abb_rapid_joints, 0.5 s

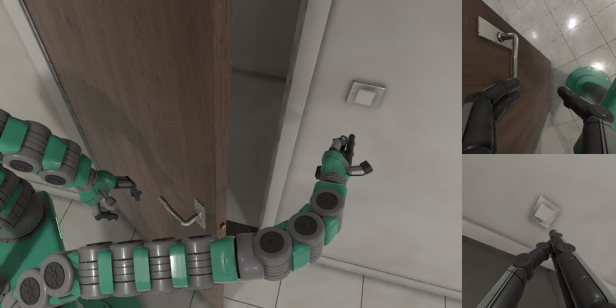R joints -22 17 23 5 53 23 66, 922 -146 1265, 68 72 -12, 35 -46 -81, 0, tips 0 20 141, 12 25 158, -12 25 158. L joints -38 -6 -9 31 14 17 47, 373 -18 1096, 38 -14 -92, -89 -33 -31, 59, tips 0 39 145, 12 -37 146, -12 -37 147. Camera 397 -583 2098, 25 50 -83, 91 -42 2
T_ROB_R: MoveAbsJ [-21.6,17.3,22.8,5.1,53.4,22.9,65.7], vmax, fine, tool0;
T_ROB_R: g_MoveTo 0.0;
T_ROB_R: Set_thumb [0.0,20.5,140.8];
T_ROB_R: Set_index [11.5,25.1,157.9];
T_ROB_R: Set_middle [-11.5,25.1,157.9];
T_ROB_L: MoveAbsJ [-37.7,-5.5,-8.9,31.2,14.3,16.6,46.8], vmax, fine, tool0;
T_ROB_L: g_MoveTo 58.6;
T_ROB_L: Set_thumb [0.0,38.5,145.5];
T_ROB_L: Set_index [11.5,-37.3,146.3];
T_ROB_L: Set_middle [-11.5,-37.0,146.9];

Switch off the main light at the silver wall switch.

T_ROB_R: MoveAbsJ [-23.3,21.5,20.3,2.5,70.6,19.2,71.2], vmax, fine, tool0;
T_ROB_R: Set_thumb [0.0,33.9,127.5];
T_ROB_R: Set_index [11.5,14.6,156.8];
T_ROB_R: Set_middle [-11.5,14.6,156.8];
T_ROB_L: MoveAbsJ [-37.4,-5.5,-8.8,31.2,14.2,16.7,46.7], vmax, fine, tool0;
T_ROB_L: g_MoveTo 59.0;
T_ROB_L: Set_thumb [0.0,38.8,145.5];
T_ROB_L: Set_index [11.5,-37.6,146.3];
T_ROB_L: Set_middle [-11.5,-37.3,147.0];
